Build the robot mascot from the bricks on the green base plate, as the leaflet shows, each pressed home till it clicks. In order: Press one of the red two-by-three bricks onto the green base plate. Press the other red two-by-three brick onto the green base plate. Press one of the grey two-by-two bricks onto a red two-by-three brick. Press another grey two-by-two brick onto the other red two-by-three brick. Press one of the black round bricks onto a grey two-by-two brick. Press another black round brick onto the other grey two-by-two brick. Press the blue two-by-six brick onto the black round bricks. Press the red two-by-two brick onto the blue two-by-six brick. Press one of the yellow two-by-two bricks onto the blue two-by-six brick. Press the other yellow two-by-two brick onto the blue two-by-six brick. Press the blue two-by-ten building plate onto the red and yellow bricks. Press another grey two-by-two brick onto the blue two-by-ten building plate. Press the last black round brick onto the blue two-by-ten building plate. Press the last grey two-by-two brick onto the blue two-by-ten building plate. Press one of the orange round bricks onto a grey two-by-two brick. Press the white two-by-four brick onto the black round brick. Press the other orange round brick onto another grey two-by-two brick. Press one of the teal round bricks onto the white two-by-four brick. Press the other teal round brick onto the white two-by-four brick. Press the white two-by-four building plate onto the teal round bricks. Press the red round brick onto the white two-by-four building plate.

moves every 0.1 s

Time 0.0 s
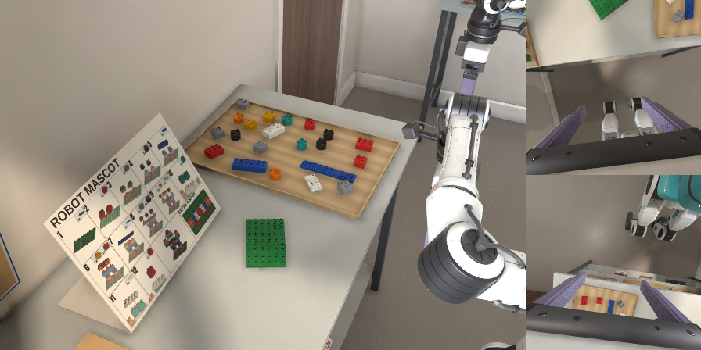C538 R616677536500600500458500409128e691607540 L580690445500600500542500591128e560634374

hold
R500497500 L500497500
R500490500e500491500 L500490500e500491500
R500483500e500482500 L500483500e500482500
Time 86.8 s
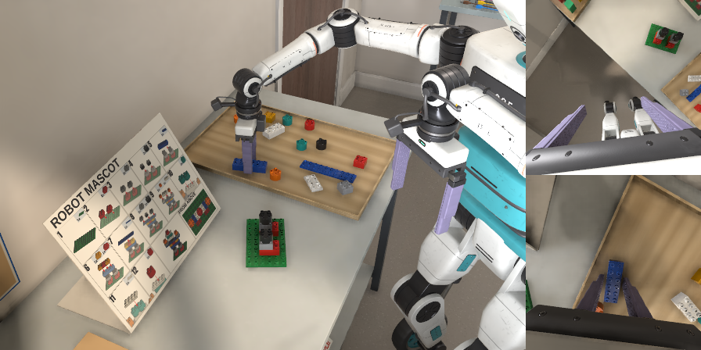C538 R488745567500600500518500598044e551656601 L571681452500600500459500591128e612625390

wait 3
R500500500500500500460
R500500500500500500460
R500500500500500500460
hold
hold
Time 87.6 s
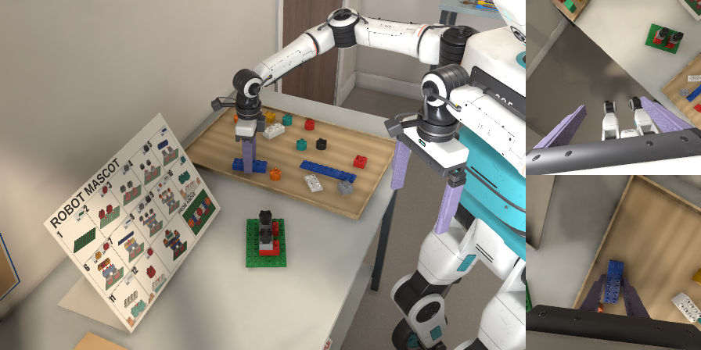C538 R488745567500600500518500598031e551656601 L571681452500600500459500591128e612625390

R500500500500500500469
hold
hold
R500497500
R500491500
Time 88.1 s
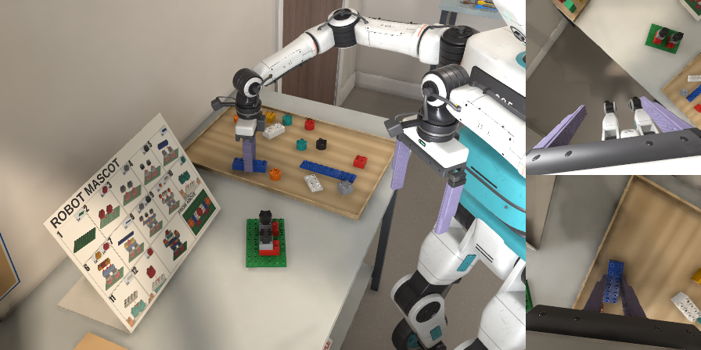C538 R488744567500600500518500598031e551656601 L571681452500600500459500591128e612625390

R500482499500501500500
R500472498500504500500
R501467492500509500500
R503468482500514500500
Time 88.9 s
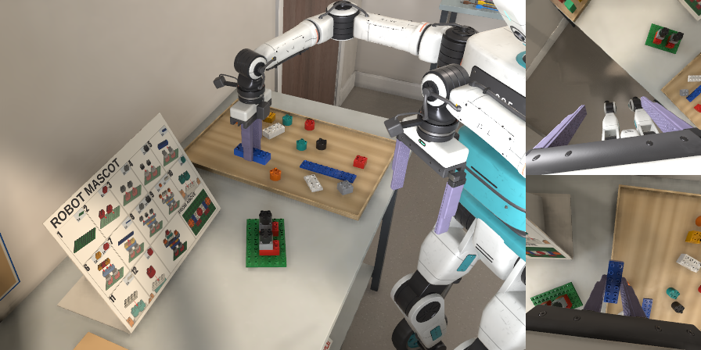C538 R490724552500600500550500587031e549650598 L571681452500600500459500591128e612625390

R506489462500518500500e488496482
R506491461500518500500e488497480
R505493460500519500500e488498479
R505494460500519500500e488496476
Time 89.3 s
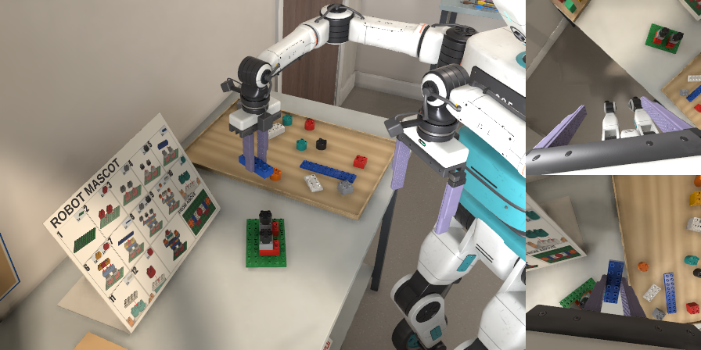C538 R492720535500600500572500569031e544648590 L571681452500600500459500591128e612625390

R506495461499518499500
R506496461499518500500
R506498461500518500500
R505499461500518500500
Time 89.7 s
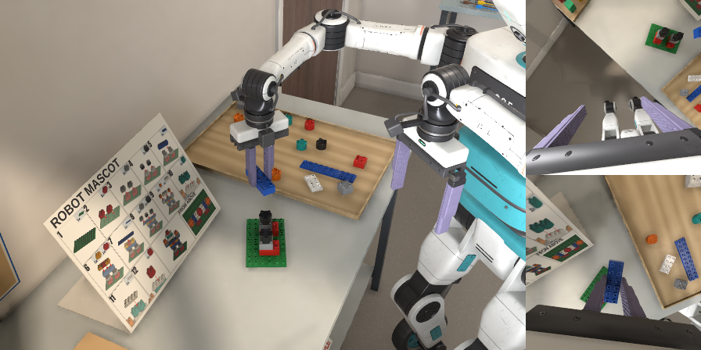C538 R495718515501600500590499543031e539647578 L571681452500600500459500591128e612625390

R505500462499518500500
R505501464499518500500
R504504467500518500500
R504508470500518500500
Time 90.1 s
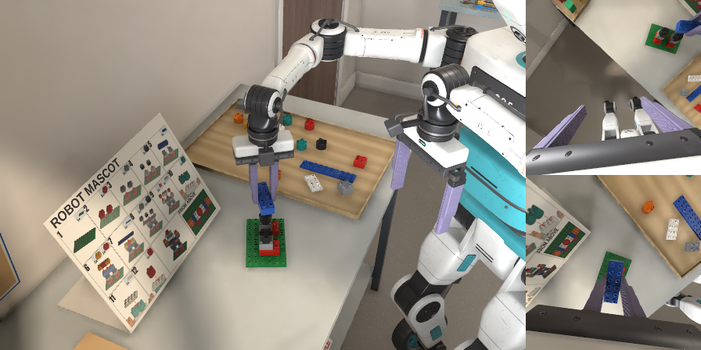C538 R497719502501600500598499520031e536647566 L571681452500600500459500591128e612625390

R503513477500516501500
R502518487499512501500
R501517495499507500500
R500512499
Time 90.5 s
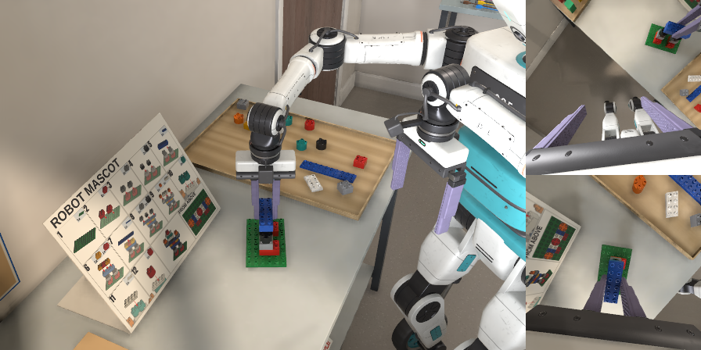C538 R498726495500600499600500501031e535651560 L571681452500600500459500591128e612625390

R500507500
hold
hold
hold
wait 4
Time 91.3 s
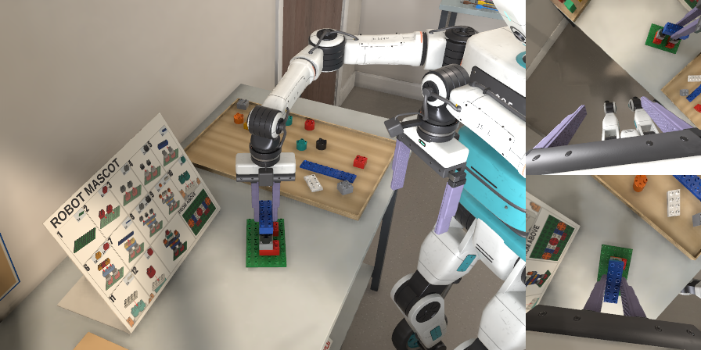C538 R498727495500600499600500501031e535652560 L571681452500600500459500591128e612625390

R500503500500501500500
R500506499
hold
hold
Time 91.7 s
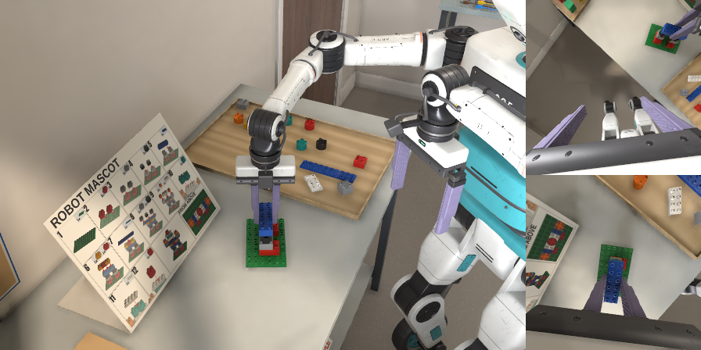C538 R498729495500600499600500500031e535652560 L571681452500600500459500591128e612625390

hold
R500502500
R500504500
R500505500
R500506500
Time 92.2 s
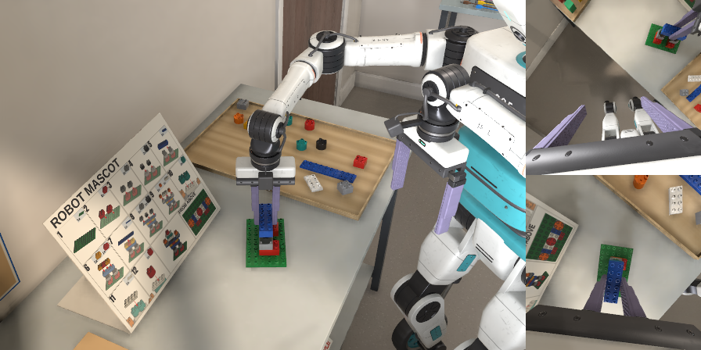C538 R498730495500600499600500500031e535653560 L571681452500600500459500591128e612625390

R500508500
R500511500
R500513500
R500516501
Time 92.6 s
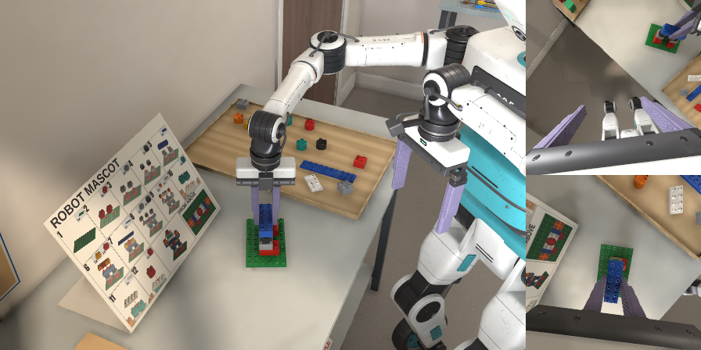C538 R498730495500600499600500500031e535653559 L572681453500600500459500591128e612625390

R500519501
R500519501
R500519501
R500520501
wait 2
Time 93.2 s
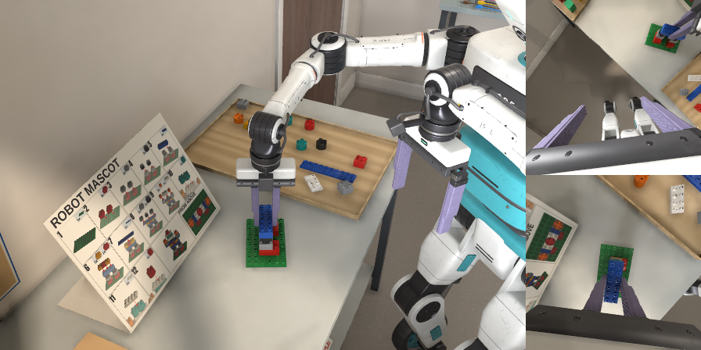C538 R498731495500600499600500500031e535654559 L572681453500600500459500591128e612625390

R500510501
R500502501
R500500500
hold
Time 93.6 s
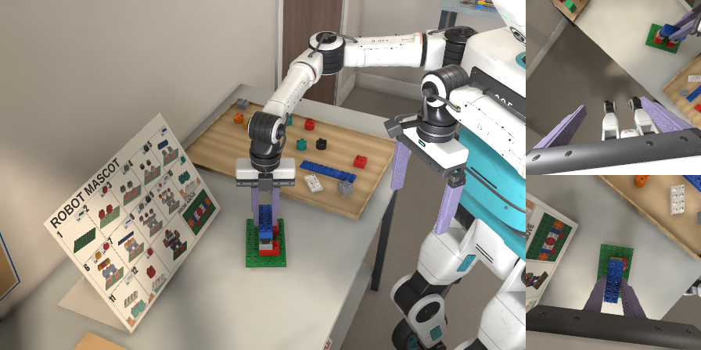C538 R498731495500600499600500500031e535653560 L571682452500600500459500591128e612625390

hold
hold
R500500500500500500513
hold
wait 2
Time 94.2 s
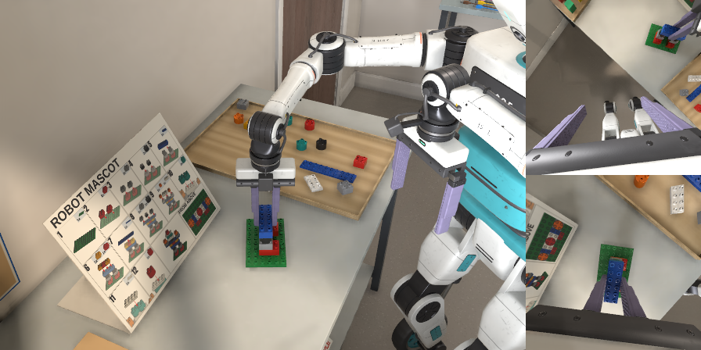C538 R498731495500600499600500500031e535653560 L571681452500600500459500591128e612625390

hold
hold
R500499500
R500495500
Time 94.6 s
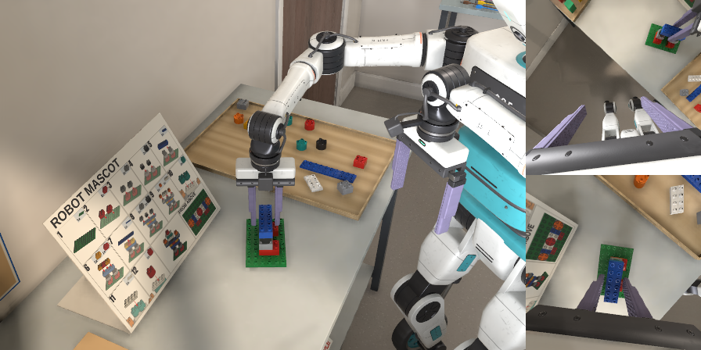C538 R498730495500600499600500500044e535653560 L571681452500600500459500591128e612625390

R501489501
R503480504500497500500
R507474508499492500500
R518478520498488499500
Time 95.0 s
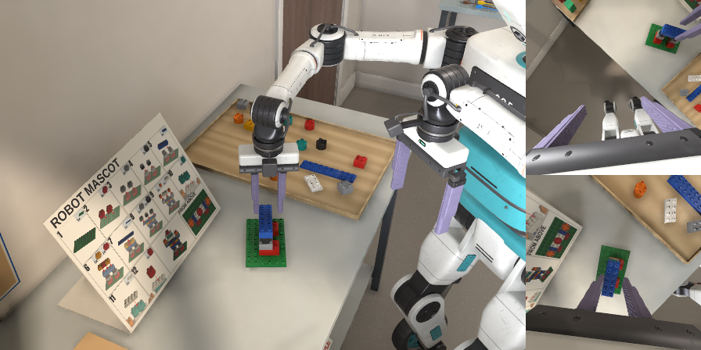C538 R501721497500600498600500509044e535650564 L571681452500600500459500591128e612625390

R528486531498485499500
R533493537498484499500
R535497539498484499500e518497550
R536499539498485498500e521496547
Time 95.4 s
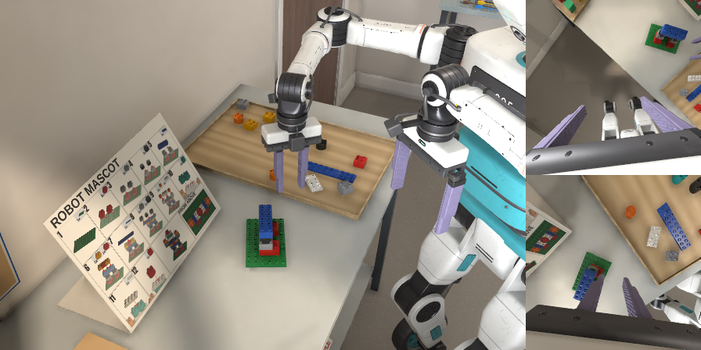C538 R515718514501600494595501532044e541648585 L571681452500600500459500591128e612625390

R537500539498485498500
R537502539498485498500
R536502539499486498500
R536503540499486498500
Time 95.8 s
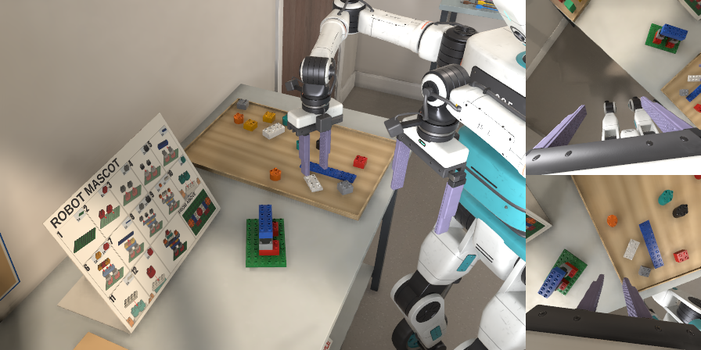C538 R531718531504600492585501552044e553648604 L571681452500600500459500591128e612625390

R536504540499486498500
R536505540499486498500
R536506540499486497500
R536507539499486497500
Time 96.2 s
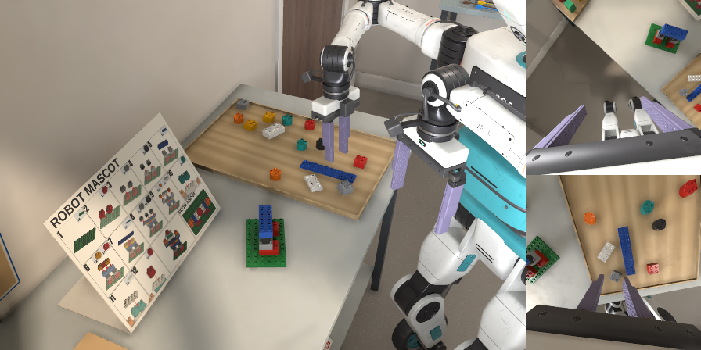C538 R547721549508599491572500569044e572649620 L571681452500600500459500591128e612625390

R535508539499485498500
R535511538499485498500
R533514536499485497500e549499515
R528517531500485497500e541500509 Le499501501
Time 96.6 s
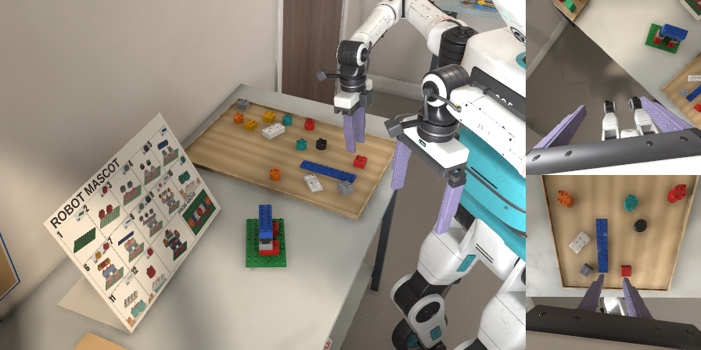C538 R562726565513599491555500584044e596648630 L571682452500600500459500591128e612625390

R522520525500487498500e530498506
R514522515500490499500e512497501
R506521507500494499500
R501516502500497499500
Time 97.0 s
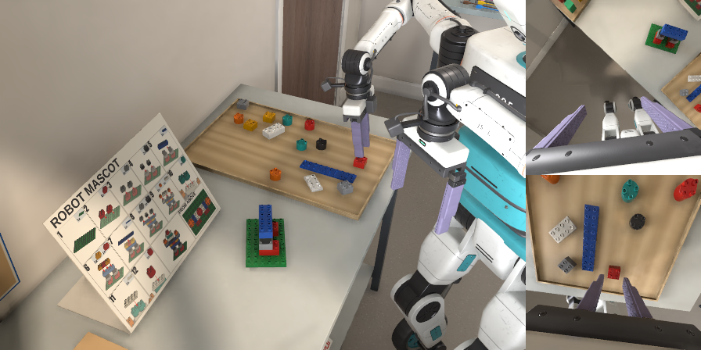C538 R567735571516598492543500590044e603647631 L571681452500600500459500591128e612625390

R500510501
hold
R500501500
hold
hold
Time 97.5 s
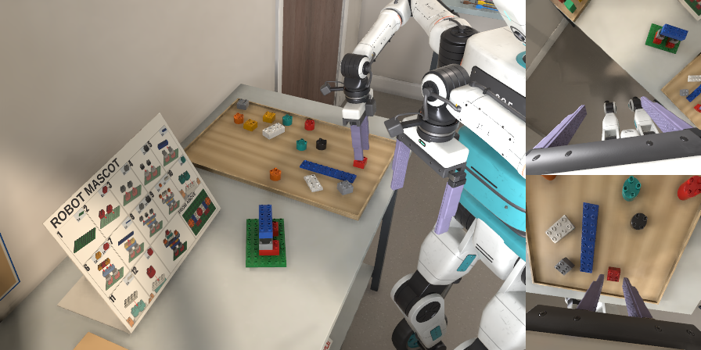C538 R567737571516598493543500590044e602647631 L571681452500600500459500591128e612625390

hold
R500506500
R499512500
R499515500
